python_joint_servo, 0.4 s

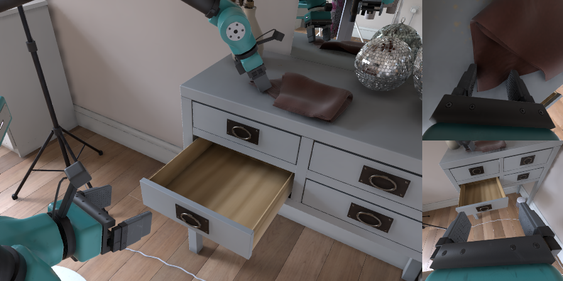R joints 39 37 130 105 57 -8, 464 -305 860, 77 56 -30, 60 -80 7, 94. L joints 4 66 55 155 -31 2, 878 174 820, 48 -6 -88, -12 -99 0, 59. Camera 515 -730 1290, 18 79 -58, 97 -22 0
right.servo_j([0.683, 0.644, 2.272, 1.837, 1.000, -0.143])
right.gripper.move(0.094)
left.servo_j([0.064, 1.152, 0.969, 2.711, -0.535, 0.039])
left.gripper.move(0.059)

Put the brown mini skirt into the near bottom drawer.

left.servo_j([0.062, 1.155, 0.966, 2.703, -0.537, 0.045])
left.gripper.move(0.052)
